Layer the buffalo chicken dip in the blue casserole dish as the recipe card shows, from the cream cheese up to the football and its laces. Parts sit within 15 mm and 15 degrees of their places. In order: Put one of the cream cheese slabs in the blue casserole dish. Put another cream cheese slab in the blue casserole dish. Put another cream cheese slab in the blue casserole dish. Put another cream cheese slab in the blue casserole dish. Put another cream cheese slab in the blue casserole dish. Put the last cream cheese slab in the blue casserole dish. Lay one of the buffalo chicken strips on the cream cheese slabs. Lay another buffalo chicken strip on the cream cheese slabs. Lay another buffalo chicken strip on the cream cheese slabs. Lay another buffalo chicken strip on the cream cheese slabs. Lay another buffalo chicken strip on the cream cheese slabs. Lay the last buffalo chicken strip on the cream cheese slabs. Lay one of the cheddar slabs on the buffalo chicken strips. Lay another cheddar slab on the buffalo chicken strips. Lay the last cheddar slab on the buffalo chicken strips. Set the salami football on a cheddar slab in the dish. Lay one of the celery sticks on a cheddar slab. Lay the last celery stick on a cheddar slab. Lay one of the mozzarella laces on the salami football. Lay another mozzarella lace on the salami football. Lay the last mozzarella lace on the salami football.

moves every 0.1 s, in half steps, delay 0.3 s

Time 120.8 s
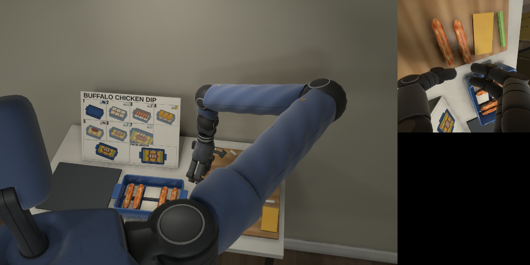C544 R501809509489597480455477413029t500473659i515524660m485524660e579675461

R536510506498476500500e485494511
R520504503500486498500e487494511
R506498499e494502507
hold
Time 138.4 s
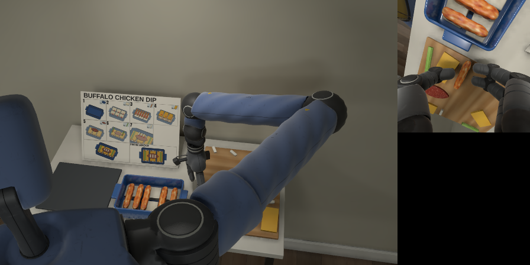C544 R498807500502600490481510598033t500471659i515527660m485527661e581683458

R521522499498514500500
R508512500500508500500
R500502498
hold
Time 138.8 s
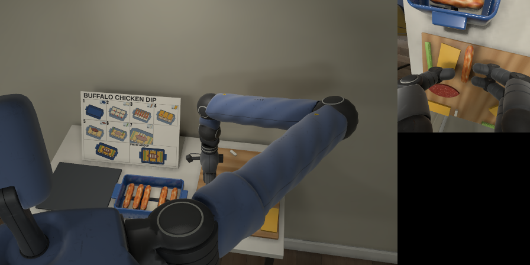C544 R508811500499599486505514599033t500471659i515527660m485527661e586684453

hold
R499510498
R499524498502502500500
R500538498502504500500
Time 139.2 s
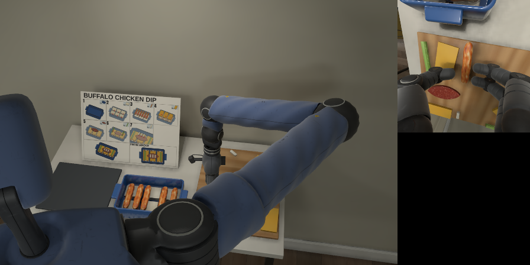C544 R509813500499599486509514599033t500471659i515527660m485527661e587685452

R500544500500506500500t500505499i500496500m500495499
R498534500t500506499i500495500m500494499
R499520498t500505500
Rt500503500i500495500m500495500
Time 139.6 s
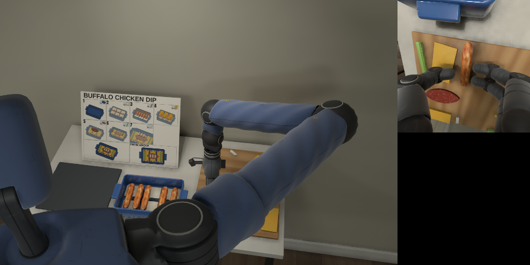C544 R509819500499599486510514599033t500471659i515527660m485527661e586687452

R499500496t500502500i500495500m500495500
Rt500497500i500495500m500500501
Rt500499499i500499499m500499499
Rt500504498i500498498m500497498
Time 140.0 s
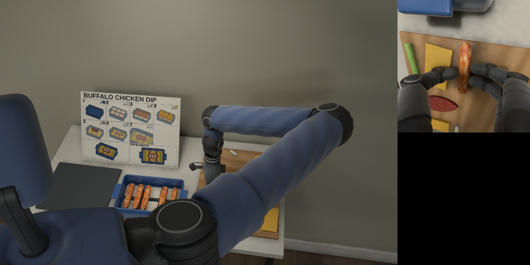C544 R509825500498599486512514598023t500477658i515522660m485521660e585690453

Rt500508496i500496497m500494496
R499494498t500509496m500494497
R499492498t500509497i500494498m500493498
R499488498t500508497m500493498
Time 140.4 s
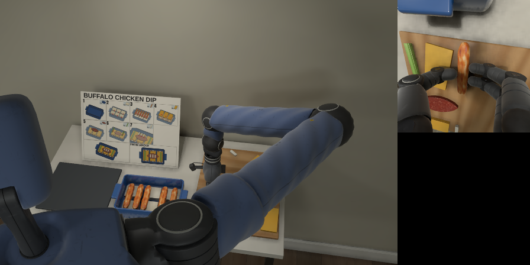C544 R509825500498599486512514598021t500476658i515519660m485520660e585690453

R499482498i500493497m500492497
R496460499502498500500e504480499
R492438498502494500500t500508496i500493497
R478426497502484500500
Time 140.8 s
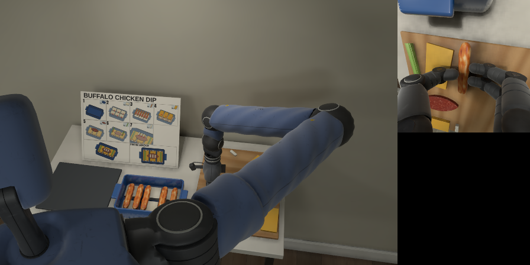C544 R509824500498599486512514598018t500478658i515519660m485519660e585690453

R463428493502472499500
R452448493502466499500
R450470495502464499500e468478534
R452484493502464499500e460470540
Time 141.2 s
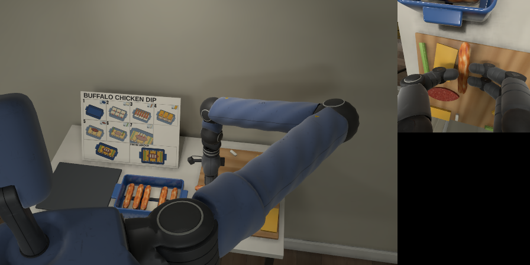C544 R507813500498599488505512599018t500478658i515519660m485519660e587684452

R452488493502462500500e463480535
R453496491502462500500
R453498491502464500500
R451500491501464502500
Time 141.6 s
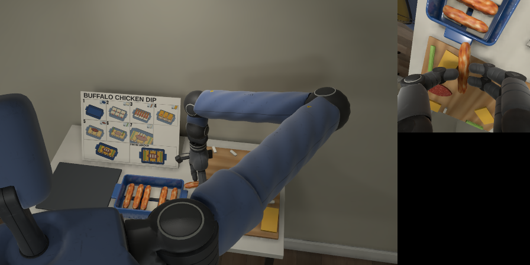C544 R497805499502599490479510597018t500478658i515519660m485519660e580679459

R450500493503464503500
R450502493503462503500
R452502493503462503500
R452500493503464503500e468498521
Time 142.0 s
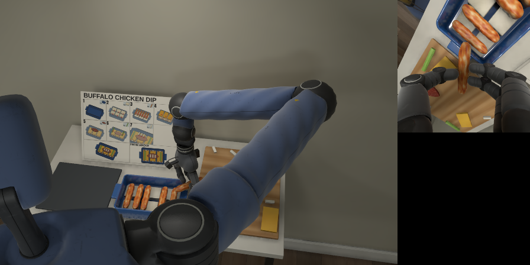C544 R487805498504600492452509587018t500478658i515519660m485519660e573679465

R453500491503464503500
R451500491503462503500
R453500491501464502500
R450498495501464502500
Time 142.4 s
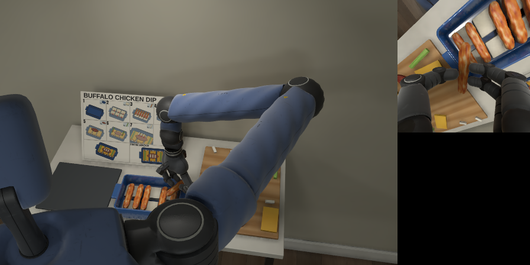C544 R478806497504600496431506572018t500478658i515519660m485519660e566679470

R452500493501464502500
R452502493501462504500
R452500493501464504500e474502515
R459498492501468504500e472498514
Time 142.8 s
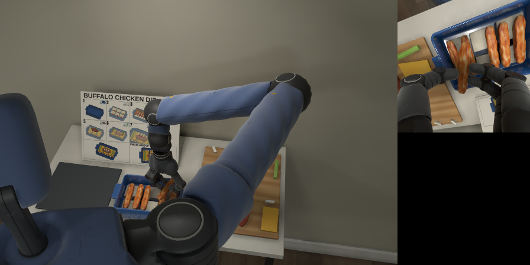C544 R466807496503600498412503547018t500478658i515519660m485519660e558680475

R466498494501474502500
R481500495501486502500
hold
R501496496
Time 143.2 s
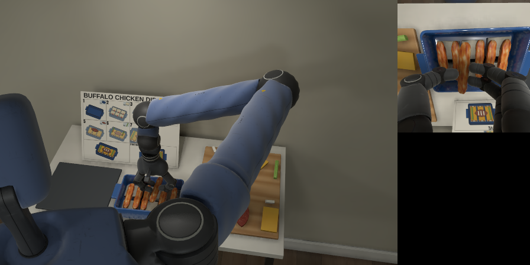C544 R456808495501600499402501521018t500478658i515519660m485519660e551680479

hold
hold
hold
R499510498
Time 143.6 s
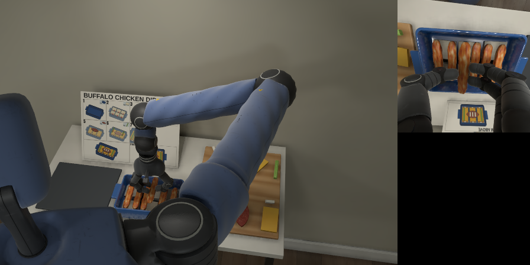C544 R453808495499600500401499515018t500478658i515519660m485519660e550680479

R499526498500500498500
R499536498
R498540500
R500534498
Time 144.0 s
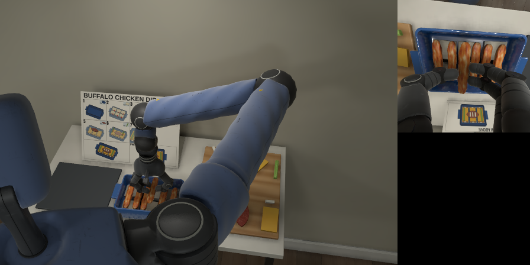C544 R453809495499600500401499515018t500478658i515519660m485519660e550681479

R499520498t500506497i500495498m500494497
R499506498t500502499i500498499m500498499
Rt500499500i500501500m500501500
Rt500498500i500502500m500502500
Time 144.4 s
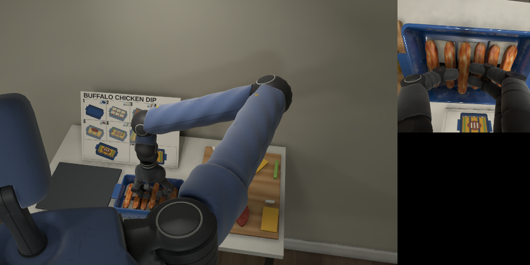C544 R454818495500600500401500515018t500478658i515519660m485519660e548686480

Rt500496500i500504500m500504500
R499496498i500504500m500504500
Rt500498500
R499494498m500502500
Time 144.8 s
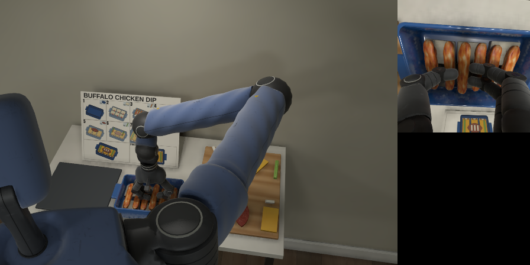C544 R454819495500600500401500515020t500477658i515520660m485520660e548687479

R499482498e502488500
R500466498t500497500i500504500m500504500e506478499
R514444503500502500500t500489502i500512502m500512502e520470492
R534428512500506500500t500486508i500516511m500515511e539464482
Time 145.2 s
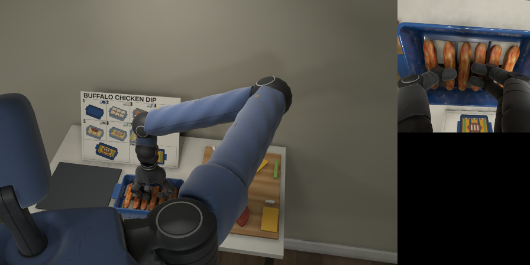C544 R454819495500600500401500515027t500474658i515523660m485523660e548686479

R562444525500512500500t500485512e558470470
R586470534498516500500t500491510e566482462
R598490539498516500500i500505504m500505504e567492458
R597498541500516500500t500497503e566498456
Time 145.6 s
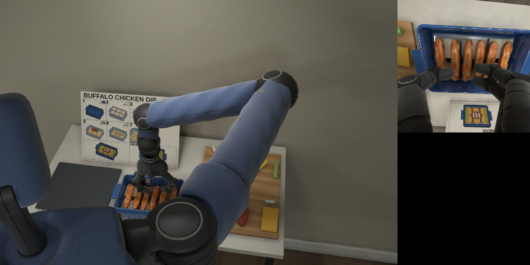C544 R457808497500600501402500518045t500466661i515533663m485533663e553679478

R596502539500518500500t500499501e559498458
R596500539500518498500t500498501
R596502539500518498500t500502498
R596500539502518499500
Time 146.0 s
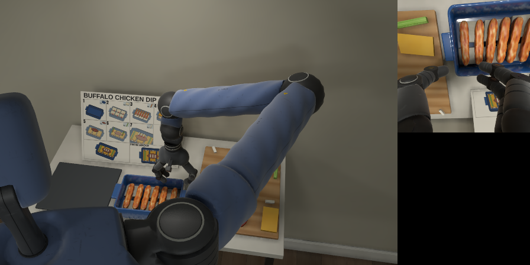C544 R478805505500600500404500529063t500456671i515542672m485542672e568676468

R596502537502518499500t500500499e541496464
R598502539500516500500
R595500541500516500500
R596500539502518499500
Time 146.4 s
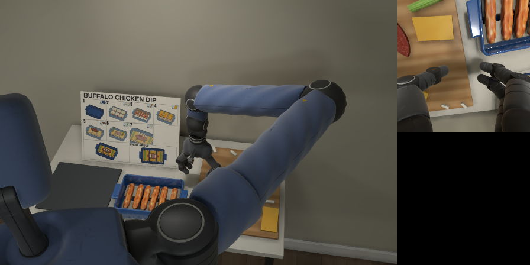C544 R499805515500600500409500542064t500457671i515543672m485543673e580676459

R596500539502518499500
R596502539500518498500e517498481
R598502539500518498500e511498488
R593502540500516498500e506504493
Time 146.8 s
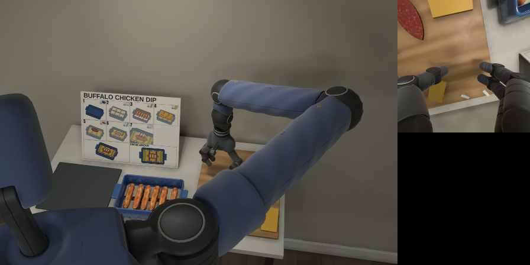C544 R522806524500600500416500554065t500456671i515543672m485543673e588676452

R590510537502516499500e506510493
R581518531502514499500e500514500
R555522519502510499500e494512507
R524520510e489508512
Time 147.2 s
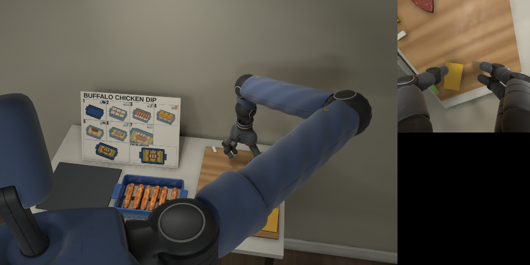C544 R541808532500600499423500563065t500455671i515543672m485543673e591675448

R506512501500502498500e489512510
hold
hold
hold
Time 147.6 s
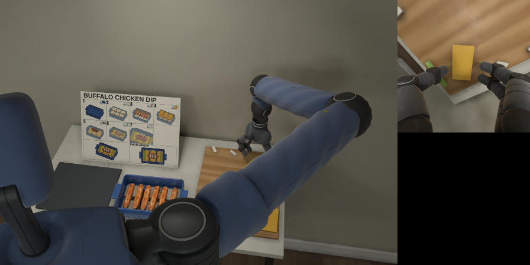C544 R556813538500600499429500570065t500455671i515543672m485543673e591677448

R499510496502500500500
R499526496503500503500
R499534496
R497536495
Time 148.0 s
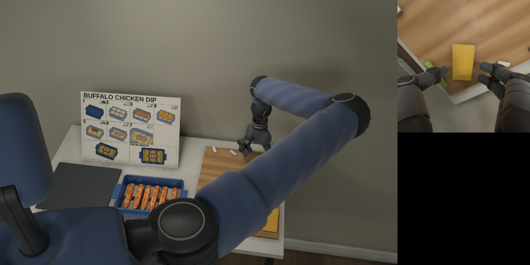C544 R556813538500600499429501571065t500455671i515543672m485543673e591677448

R497530497502500500500
R497518497t500503498i500495494m500496494
R499510496t500506492i500495493m500495493
R497512495i500495492m500495492
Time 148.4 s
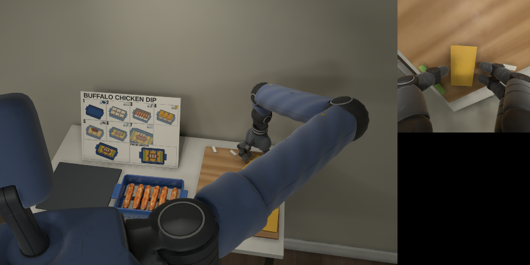C544 R556820538499600501429499571065t500455671i515543672m485543673e590681449

R496512499t500505494i500496492m500496492
R498510500i500496494m500496494
R499510498503500503500t500502498i500495496m500496496
R499510498507500506500t500499505i500495499m500501500
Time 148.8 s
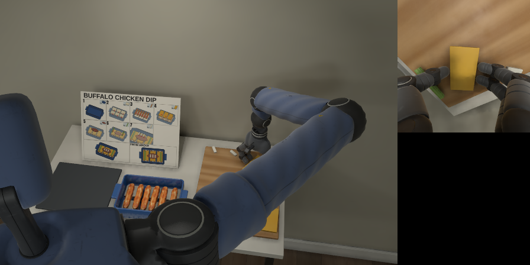C544 R557824537500600501429499570057t500458666i515538667m485538667e589682450

R499510498508500508500t500502505i500499500m500499500
R499508498506500508500t500503505i500498500m500498500
Rt500505502i500497499m500495498
Rt500506499i500496499
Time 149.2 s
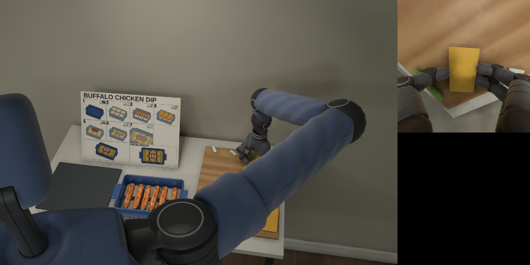C544 R556825538499600502429498571052t500460661i515534660m485534660e590683449

R494512501t500507497i500495498m500495498
Rt500507498i500495499m500494499
R494504499i500495499
R497498497
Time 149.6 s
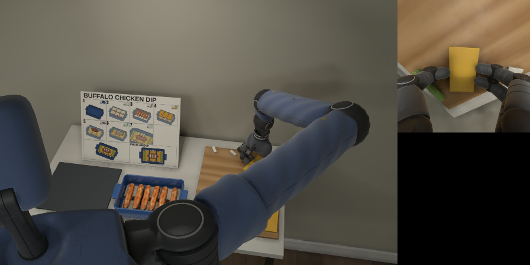C544 R557825537497600503429495571050t500461662i515533660m485533660e591683447

R497494497t500508499
R497490497
R497486497
R499478498
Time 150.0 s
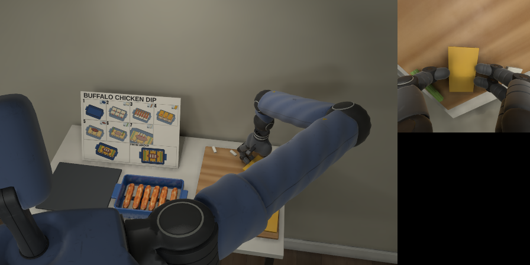C544 R557825538496600504429494571050t500460661i515532660m485532660e592683447

R497458495e505486495
R491438494e508476492
R474420490502496500500e510472492
R451416482501492502500
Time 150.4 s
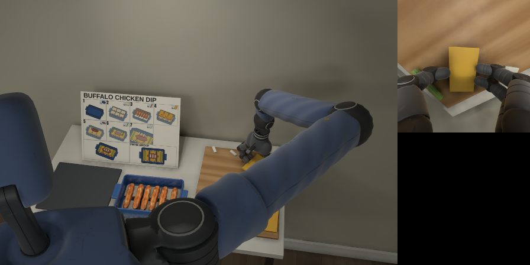C544 R556823538495600505429493570049t500461661i515533661m485533661e593682445

R426438475500488502500
R407466468500486502500
R397488466501486502500
R395498465501486502500e480504524
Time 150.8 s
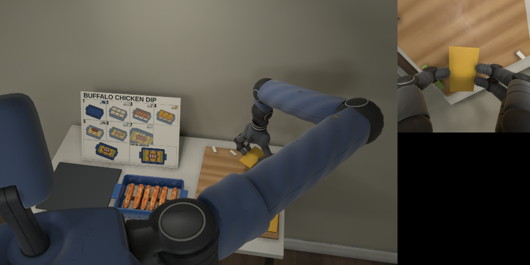C544 R551808536494600506427491568049t500461661i515533661m485533661e597676441

R396500463501484502500e474502531
R396498463501484504500e475506529
R394500463501484504500e472508531
R396502463501484504500e470508532
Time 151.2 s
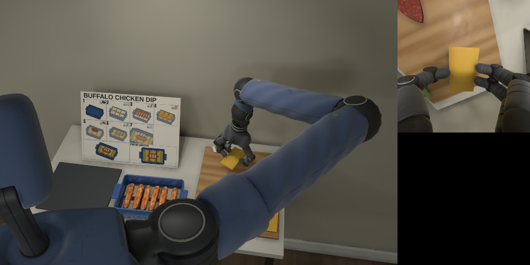C544 R529805529492599507421490560049t500461661i515533661m485533661e595675444

R396500463501486504500
R396500463501486504500
R396500463501484504500
R396502463501484504500e456510539
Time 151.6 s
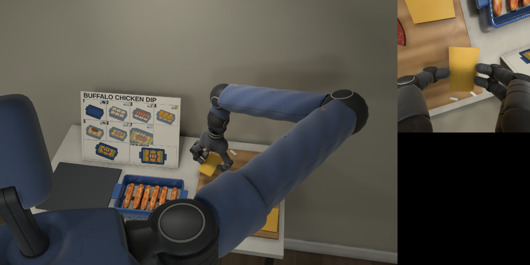C544 R506805522489599507414487550049t500461661i515533661m485533661e589676451

R396502463501484504500e451504542
R397500466501484504500i500494497m500493497
R396500463501484504500
R396500463501486504500
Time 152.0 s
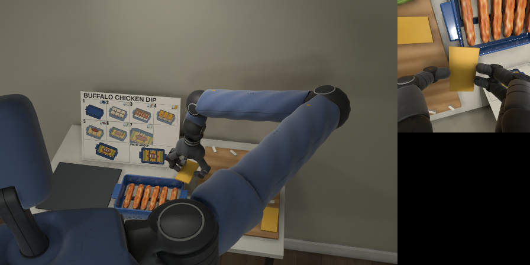C544 R483806514486599506409485539049t500461661i515533661m485533661e580678459

R396500463501486504500t500509498i500493497e437514541
R397500464501484504500e435508540
R401500467501484504500t500510497i500492497m500492497
R411500467501488504500
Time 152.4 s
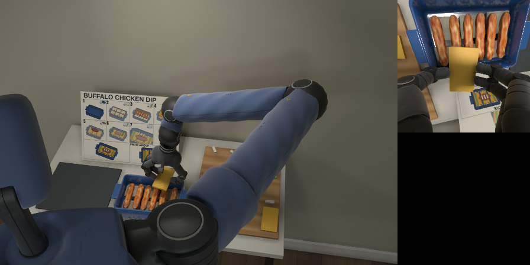C544 R460807507483598505406482529049t500461661i515533660m485533661e567681469

R432498474500490502500t500511497i500491497m500491497
R457498484500494502500
R478498491t500512496i500490497m500490496
hold
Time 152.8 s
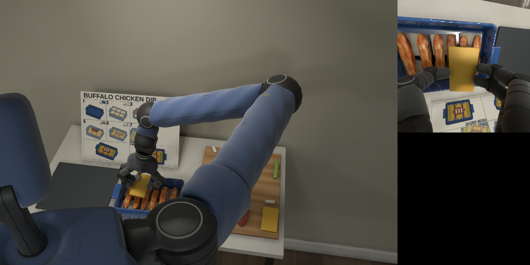C544 R438808500480598504404480518049t500461662i515533660m485533660e553684477

R499496498
hold
R499498498
R499508498500498500500
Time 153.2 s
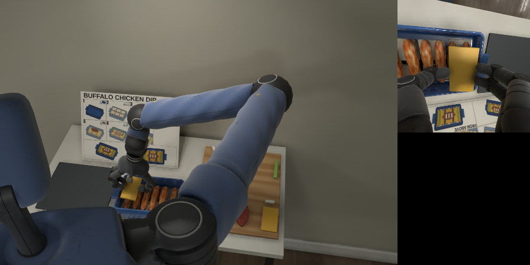C544 R433808498479598503403479515049t500461662i515532661m485533660e549685479

R500518498e500504500
R502524499e498510500
R500526500
R499524498
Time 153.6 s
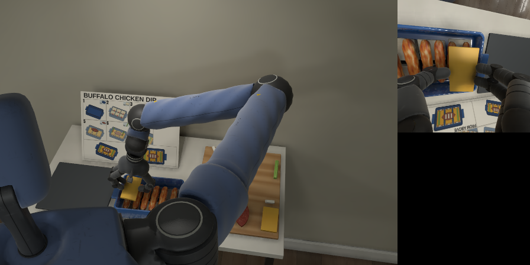C544 R432809499479598503403479515049t500461662i515532661m485533660e548685479

R499516498t500510497i500492497m500492497
R501504496t500503499i500497499m500497499
R501494496t500499501i500501500m500501500
R501486496t500498503i500502500m500502500
